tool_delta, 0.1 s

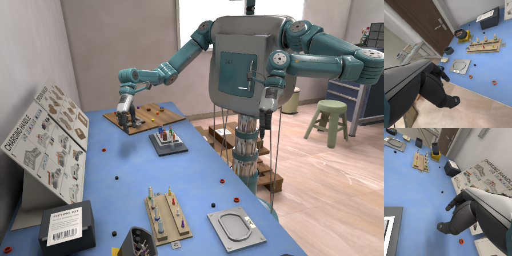R -266 433 1030, 15 99 -4, -32 1 -95, 24, tips 15 20 124, 16 74 126, 7 44 74. L 219 348 785, -5 100 2, 28 0 96, 31, tips 15 -16 124, 15 -78 125, 6 -44 74. Base. Camera 554, -1 39 92, 100 2 0

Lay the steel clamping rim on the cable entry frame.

R486520501498502506499t500500500i500500500m500500500 L558510517500502503498t500499500i500504500m500501500 B500500500
